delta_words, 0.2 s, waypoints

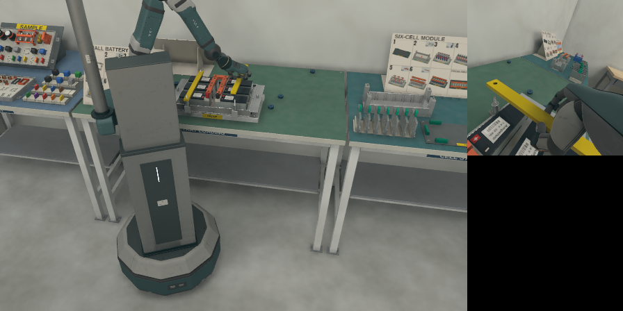R 19 946 1758, 3 92 39, 100 0 -7, 11, tips 19 28 107, 18 63 108, 6 45 63. Base. Camera 1947, -1 63 78, 100 1 0

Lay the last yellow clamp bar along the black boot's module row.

R down 18 near 1 ccw 1 tipright 1 close 11t500503498i502491496m500500500 B500500500
